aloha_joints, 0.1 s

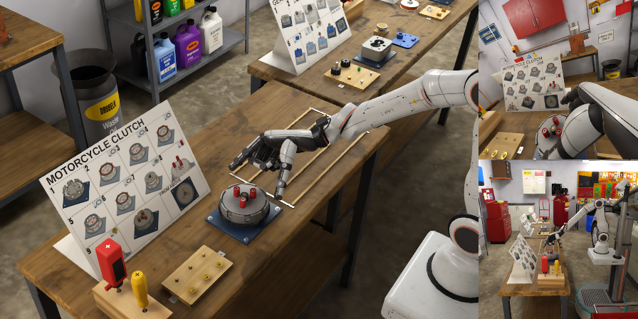R joints 9 6 129 82 48 -74, 606 139 126, 8 78 -62, 99 -10 1, 99, tips 21 -16 175, 21 148 176, 9 62 106, -14 57 93, -30 55 84. Torso joints 474. Base. Camera -9 1026 1108, 46 -61 -65, -80 -61 0
[0.157, 0.102, 2.246, 1.427, 0.843, -1.287, 0.73, 0.021, -0.016, 0.175, 0.021, 0.148, 0.176, 0.009, 0.062, 0.106, -0.014, 0.057, 0.093, -0.030, 0.055, 0.084, 0.474, 0.000, 0.000, 0.000]

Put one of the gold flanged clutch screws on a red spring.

[0.148, 0.094, 2.243, 1.421, 0.829, -1.268, 0.71, 0.021, -0.012, 0.176, 0.021, 0.145, 0.177, 0.009, 0.062, 0.106, -0.014, 0.057, 0.094, -0.030, 0.055, 0.084, 0.474, 0.000, 0.000, 0.000]
